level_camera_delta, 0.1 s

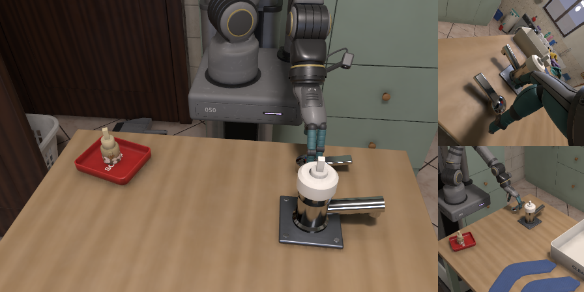R 155 459 553, 0 100 0, -5 0 -100, 81, tips 13 -10 103, 17 89 104, 3 89 105. Camera 516, -2 63 77, 100 3 0

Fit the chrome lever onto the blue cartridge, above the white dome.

R500500500500500500500t499499499i500500500m500500500
